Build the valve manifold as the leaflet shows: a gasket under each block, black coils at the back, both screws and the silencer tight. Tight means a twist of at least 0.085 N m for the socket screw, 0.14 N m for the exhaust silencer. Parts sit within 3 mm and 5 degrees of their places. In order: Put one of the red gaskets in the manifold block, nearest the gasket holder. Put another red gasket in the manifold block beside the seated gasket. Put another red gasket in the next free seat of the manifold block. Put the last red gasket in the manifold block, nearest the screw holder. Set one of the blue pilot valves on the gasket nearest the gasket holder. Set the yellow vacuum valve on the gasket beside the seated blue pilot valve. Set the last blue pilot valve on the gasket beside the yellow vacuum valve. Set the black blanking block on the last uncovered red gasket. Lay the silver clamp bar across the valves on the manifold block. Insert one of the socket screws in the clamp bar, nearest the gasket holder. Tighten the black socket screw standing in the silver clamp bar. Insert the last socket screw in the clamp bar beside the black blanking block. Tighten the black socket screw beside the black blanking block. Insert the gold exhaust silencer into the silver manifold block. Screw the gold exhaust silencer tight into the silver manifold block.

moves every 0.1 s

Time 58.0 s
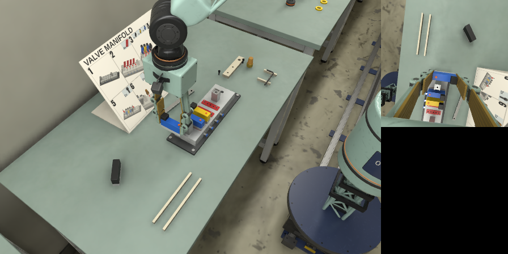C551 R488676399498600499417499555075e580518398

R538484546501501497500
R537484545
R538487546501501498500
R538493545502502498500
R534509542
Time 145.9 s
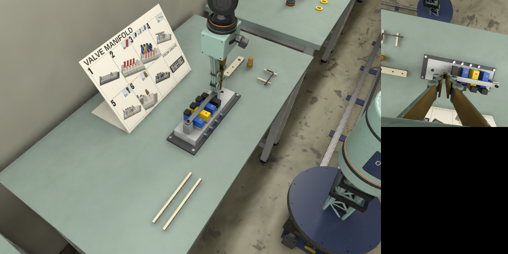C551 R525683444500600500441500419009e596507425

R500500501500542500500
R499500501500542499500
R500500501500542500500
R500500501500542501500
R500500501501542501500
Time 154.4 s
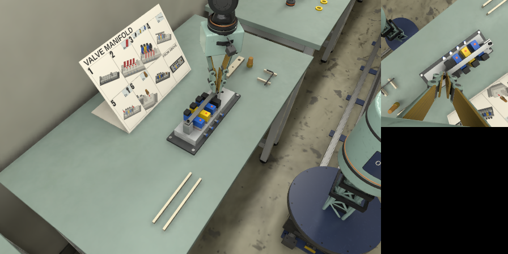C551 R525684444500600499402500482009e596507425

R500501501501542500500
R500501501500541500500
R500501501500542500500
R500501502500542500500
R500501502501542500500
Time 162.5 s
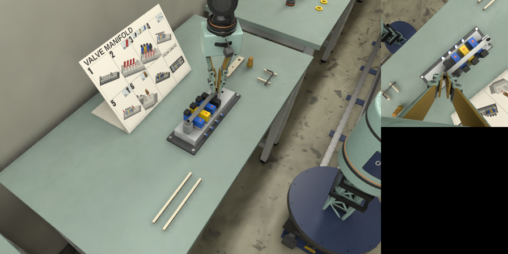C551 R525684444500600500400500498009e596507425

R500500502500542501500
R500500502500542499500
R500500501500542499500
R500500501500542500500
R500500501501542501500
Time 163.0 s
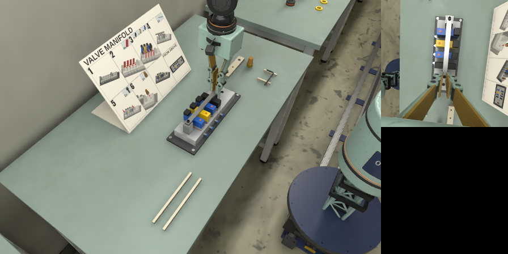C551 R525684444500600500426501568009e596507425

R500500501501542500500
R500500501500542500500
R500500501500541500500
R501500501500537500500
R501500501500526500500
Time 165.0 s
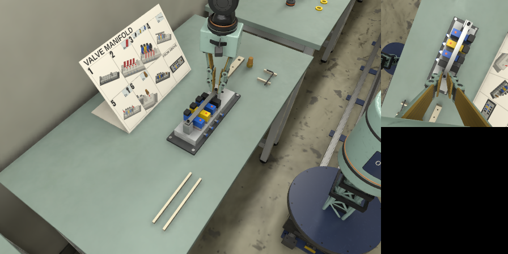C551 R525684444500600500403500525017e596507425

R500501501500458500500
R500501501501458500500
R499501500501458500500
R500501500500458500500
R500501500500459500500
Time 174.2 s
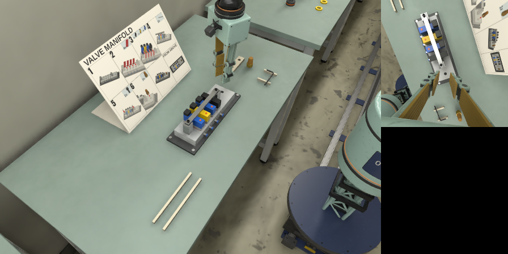C551 R531677453500600500447500585036e604502429

R515502520500461500500
R514502520500461500500
R514502520501461499500
R514502519501461499500
R514502520501461499500
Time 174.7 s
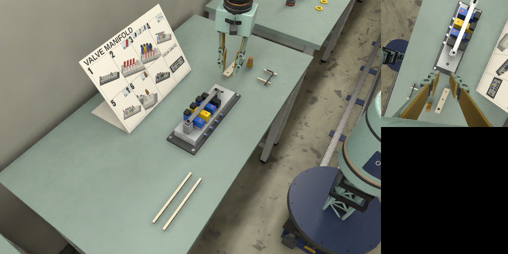C551 R539678463500600499404500530036e608502434

R514502520501461500500
R514502520501461500500
R513502520501461500500
R513502520501462499500
R513502519501462499500
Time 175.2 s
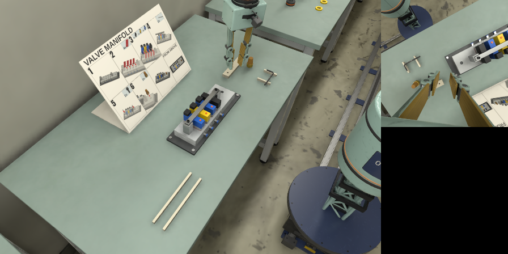C551 R546679473499600499408499460036e611501440

R513502518501463499500
R513502518501463500500
R514502519501463500500
R514502519501463500500
R513502519501463499500
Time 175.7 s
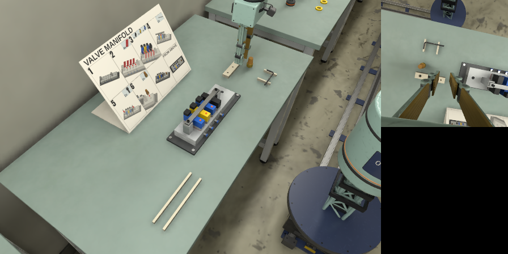C551 R554680483499600500454499411036e614501446

R512502519501463499500
R512502519501463499500
R513502519501463500500
R513502519501463500500
R513502519501463500500
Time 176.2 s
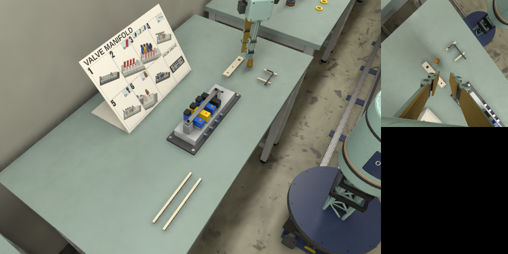C551 R560681493499600500519500402036e618502452

R513502519501463499500
R512502516501462499500
R509503512501461499500
R508509512501468500500
R509517514501479500500
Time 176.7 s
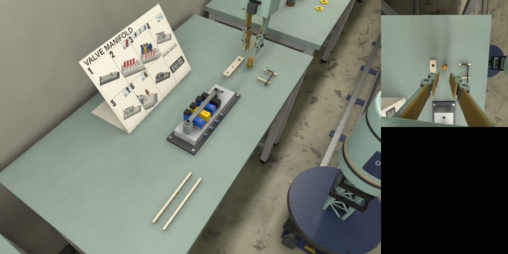C551 R566683500500600500576500435036e619503457

R508522512500490499500
R504520506
R502513501501499500500
R501505500
hold
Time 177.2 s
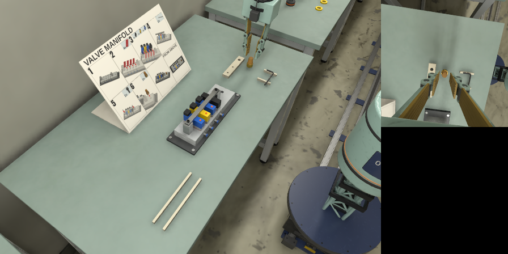C551 R568691503500600500582500443036e616507462

hold
hold
R500506500
R500512500500501500500
R500516500
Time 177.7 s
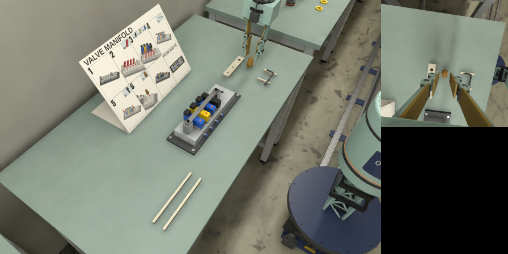C551 R568693503500600500582500442036e615508463

R500516499
R500514500
R500511500
hold
R500502500
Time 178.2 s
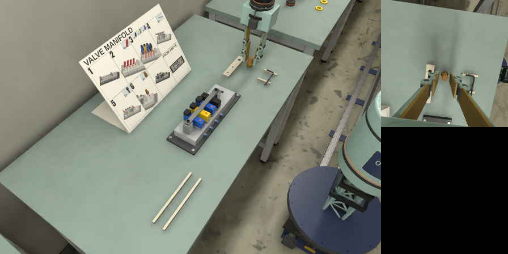C551 R568700503500600500581500442036e612512466

hold
hold
R500500500500500500475
hold
hold
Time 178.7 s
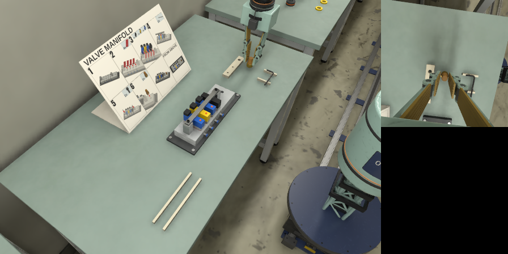C551 R568700503500600500581500442028e612512466

hold
hold
hold
R500498500
R500491499
R498483497500499500500
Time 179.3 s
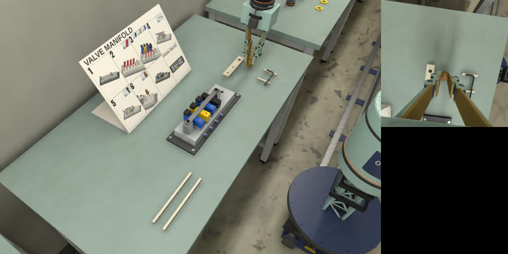C551 R568697503500600500581500442021e612511466

R493477491500493500500
R487476483500485500500
R481481472500474499500
R476487465500466499500
R473491460499462499500
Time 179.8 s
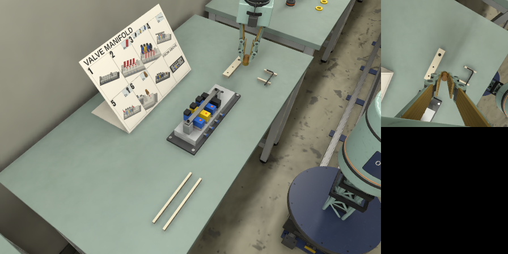C551 R559688491501600501598499480021e613505454

R472491459499462500500
R471490458498462501500
R471490458498462501500
R471490459498462501500
R471491459498461501500
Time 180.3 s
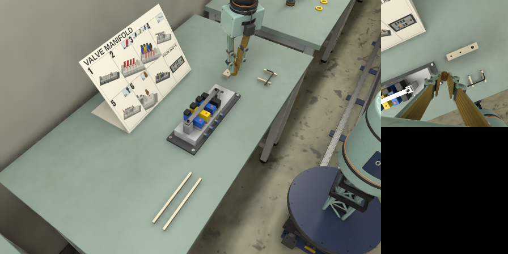C551 R544683470501600502588498547021e607503440

R473492461498462501500
R476495466498464501500
R481504473498474501500
R486514480498484501500
R492519489
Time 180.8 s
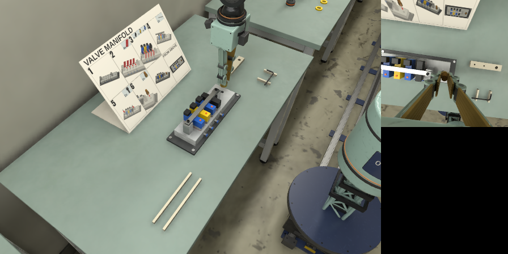C551 R533685455501600501556499583021e601505431

R497516496
R499510500499500501500
hold
hold
hold
hold
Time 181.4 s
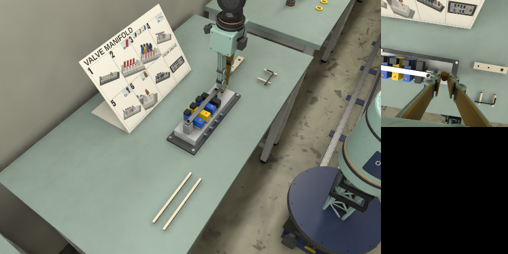C551 R533688455500600500556500583021e598507432

hold
R500502500
R500503500
R500504500
R500503500
R500504500
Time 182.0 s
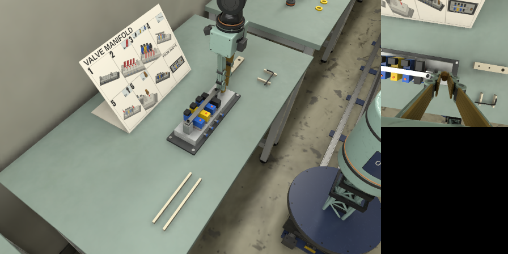C551 R533690455500600500556500583021e597508432

R500504500
R500504500
R500500500
hold
hold
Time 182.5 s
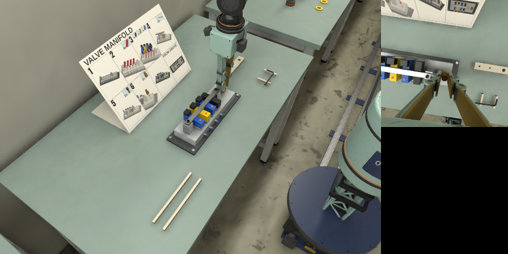C551 R533690455500600500556500583021e596509432

hold
hold
hold
R500500500500517500500
R500500500500534500500
R500500500500542500500
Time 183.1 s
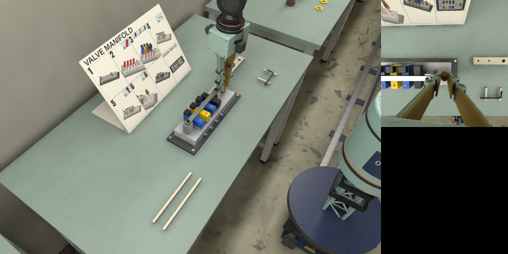C551 R533690455500600500574500568021e596509432

R500501500500541500500
R500501500500541500500
R500501500500541500500
R500501500500541500500
R500501500500542500500
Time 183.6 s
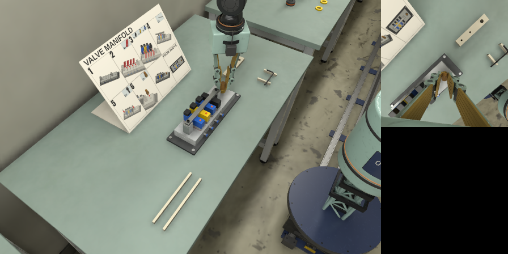C551 R533690455500600500600500499021e596509432

R500501500500542500500
R500501500500541500500
R500501500500541500500
R500501500500541500500
R500501500500542500500
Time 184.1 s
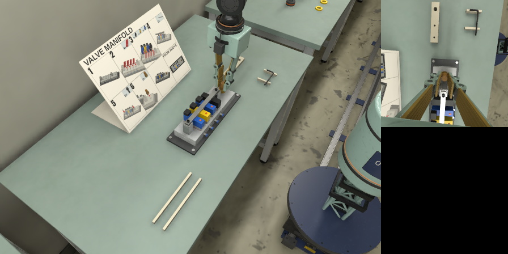C551 R533690455500600500577500436021e596509432

R500501500500542500500
R500501500500541500500
R500501500500541501500
R500501500500541501500
R500501500500542500500
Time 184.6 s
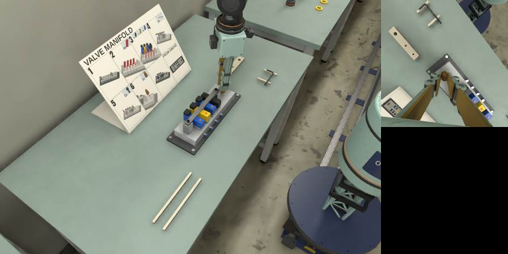C551 R533690455500600500512500401021e596509432

R499501500500542499500
R499501500500541500500
R500501501500541501500
R500501501500542501500
R500501501500542500500
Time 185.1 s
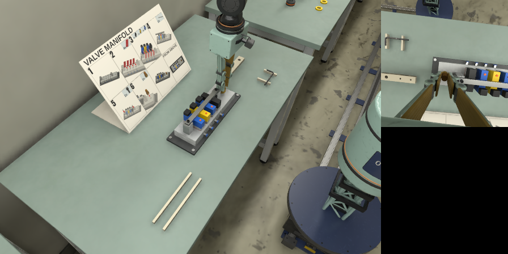C551 R533690455500600501435500424021e596509432

R500501500499541500500
R500501500500541500500
R500501501500541500500
R500501501500542500500
R500501501500542500500
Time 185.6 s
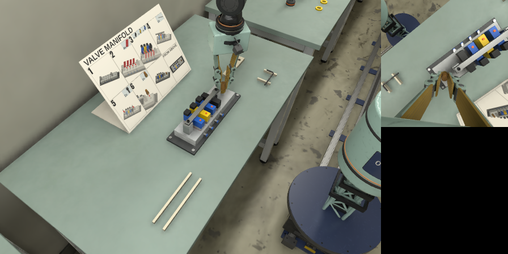C551 R533690455500600500402500482021e596509433

R500501500500541500500
R500501501500541500500
R500501501500542500500
R500501501501542500500
R500501500501541500500
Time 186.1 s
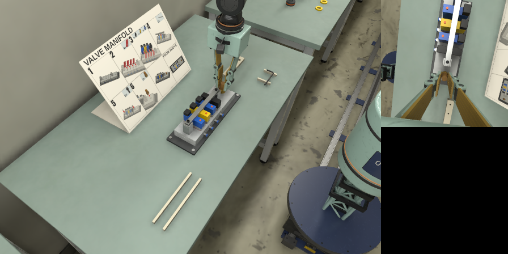C551 R533691455500600500421500561021e596509433

R500501500500541500500
R500501500500542501500
R500501501500542501500
R500501500500541500500
R500501500500537499500
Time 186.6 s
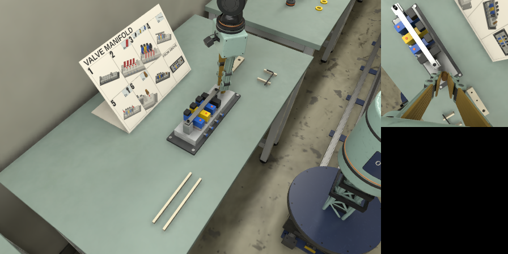C551 R533691455500600500477500597021e596509433

R500501500500527500500
R500501500500517500510
R500501500500507500509
hold
hold
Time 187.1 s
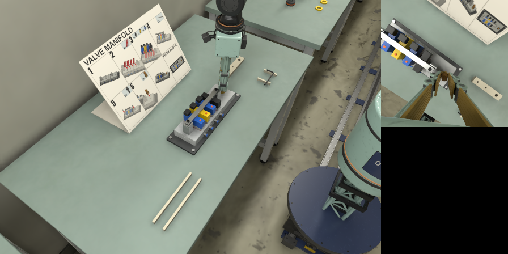C551 R533691455500600500513500599030e596509433

R500500500500500500500
hold
R500500500500494500500
R500500500500478500500
R500500500500464500500
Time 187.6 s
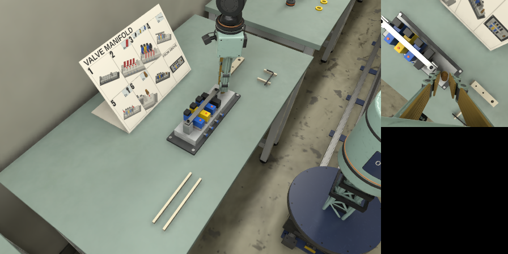C551 R533691455500600500493500600030e596509433

R500499500500459500500
R500499500500458500500
R500500500500458500500
R500500500500458500500
R500500500500458500500
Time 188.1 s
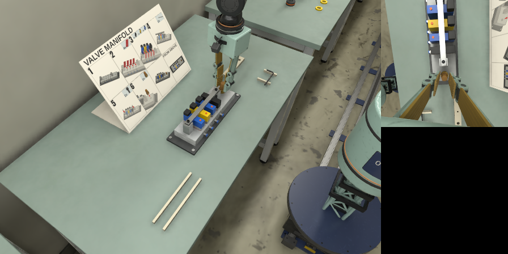C551 R533691455500600500426500567030e596509432

R500499500500459500500
R500500500500459500500
R500500500500458500500
R500500500500458500500
R500500500500459500500
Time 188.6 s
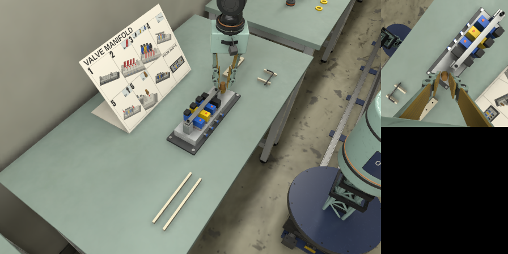C551 R533690455500600500400500497030e596509432

R500500500500459500500
R500500500500459500500
R500499500500459500500
R500500500500458500500
R500500500500458500500
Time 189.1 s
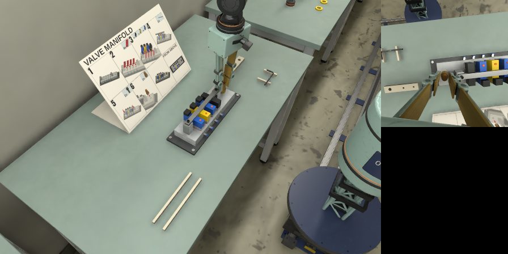C551 R533690455500600500429500429030e596509432

R500500500500459500500
R500499500500459500500
R500499500500459500500
R500500500500459500500
R500500500500458500500
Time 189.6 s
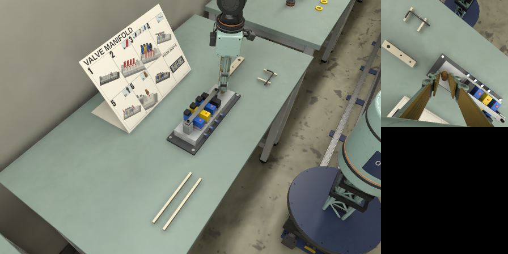C551 R533690455500600500497500400030e596509433

R500500500501458500500
R500500500501459500500
R500500500500459500500
R500500501500459500500
R500500500500458500500
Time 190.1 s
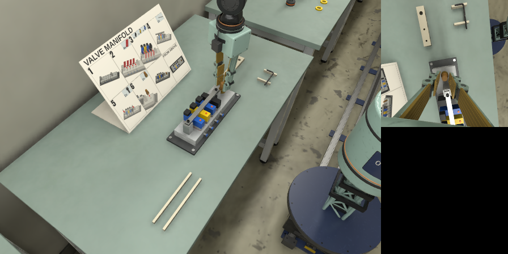C551 R533690455500600500566500425030e596508432

R500500500500458500500
R500500500500459500500
R500499500500466500500
R500499500500476500470
R500500500500487500500
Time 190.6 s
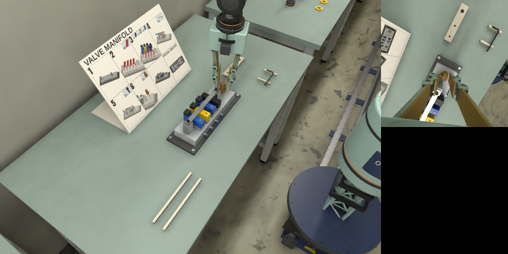C551 R533690455500600500597500475026e597508432

hold
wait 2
R500500500500500500500
hold
hold
R500500500500517500500
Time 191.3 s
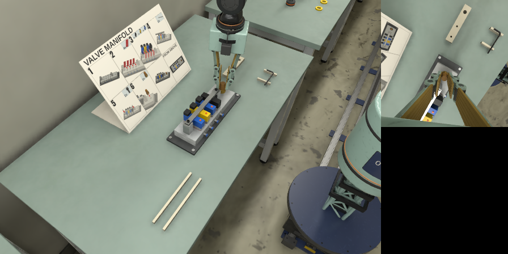C551 R533690455500600500597500475021e597508433

R500500500500534500500
R500500500500542500500
R500500500500541500500
R500500500500541500500
R500500500500541500500
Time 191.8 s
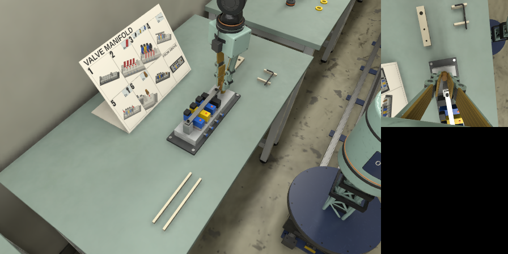C551 R533690455500600500554500416021e597508432

R500500500500542500500
R500500500500541500500
R500500500500542500500
R500500500500541500500
R500500500500541500500
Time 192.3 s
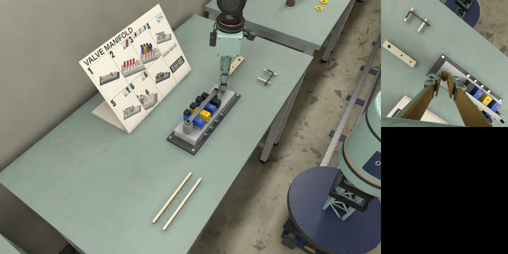C551 R533690455500600500482500402021e596508432

R500500500500542500500
R500500500500542500500
R500500501500542500500
R500500501500542500500
R500500501500542500500
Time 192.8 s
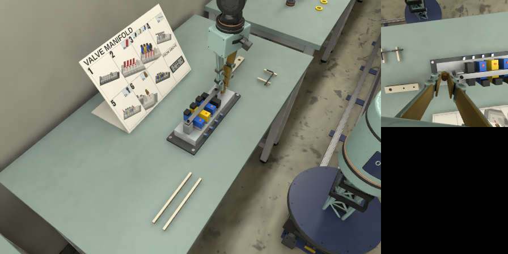C551 R533690455500600500419500441021e596508432

R500500501500541500500
R500500501500541500500
R500501501500542500500
R500501501500542500500
R500501501500541500500
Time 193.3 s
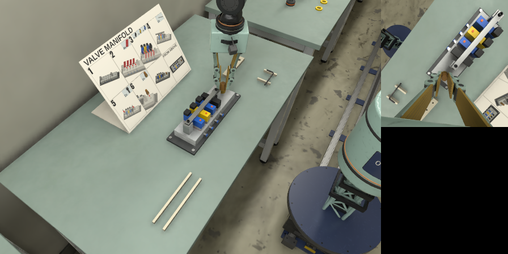C551 R533690455500600500401500513021e596509433

R500501501500541500500
R500501501500542500500
R500501501501541500500
R501501501501541500500
R501501501500542500500
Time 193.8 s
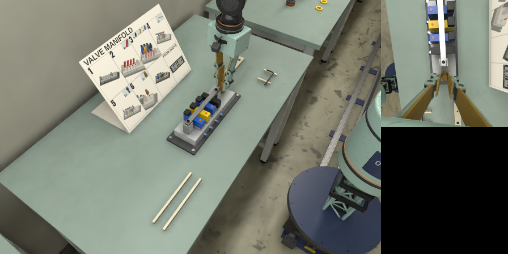C551 R533690455500600500437500577021e596509432

R501501501500542500500
R501501501500541500500
R501501501500541500500
R501501501500537500500
R501501500500527499500
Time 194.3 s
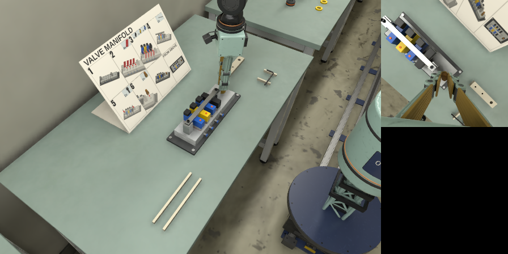C551 R533690455499600500502500600021e597508433

R501501500500517499510
R501500500500508500509
hold
hold
R500501500500493499500
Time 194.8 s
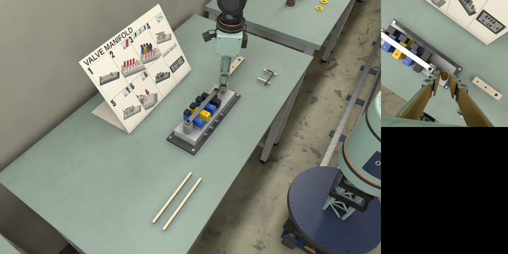C551 R533690455500600500512500599030e597508433

R500500500500477500500
R499500500500464500500
R500499500500458500500
R500501500500458500500
R500501500500458500500
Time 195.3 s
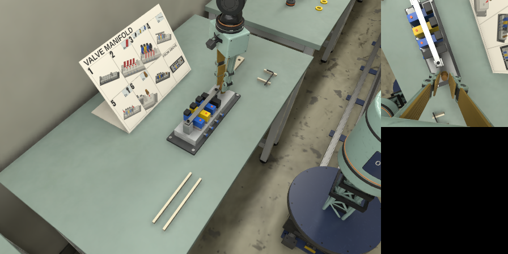C551 R533690455500600500449500586030e596509433

R500500500500458500500
R500500500500458500500
R500500500500458500500
R500500500500458500500
R500500500500458500500
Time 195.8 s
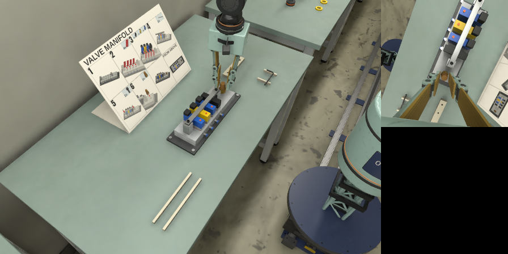C551 R533690455500600500406500533030e596509432

R500500500500458500500
R500500500500458500500
R500500500500458500500
R500500500500458500500
R500500500500458500500
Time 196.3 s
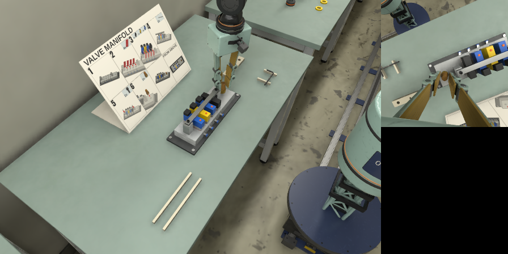C551 R533690455500600500413500451030e596509432

R500500500500458500500
R500500500500458500500
R500500500500458500500
R500500500500458500500
R500500500500459500500
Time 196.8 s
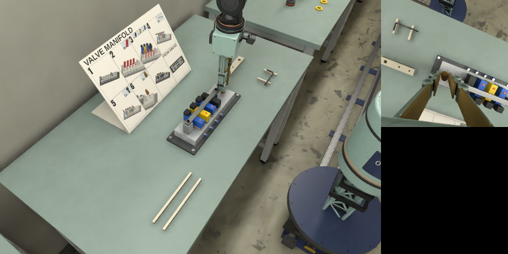C551 R533690455500600500471500404030e596509432

R500500500500459500500
R500500500500458500500
R500500500500458500500
R500500500500458500500
R500500500500458500500
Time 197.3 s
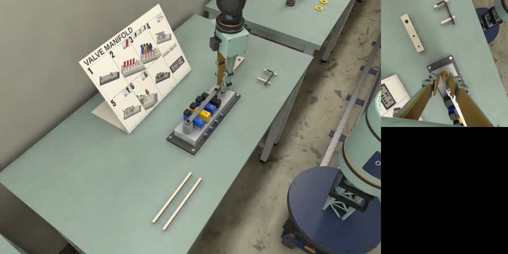C551 R533690455500600500538500408030e596509433

R500500500500458500500
R500500500500458500500
R500500500500458500500
R500500500500458500500
R500500500500465500500
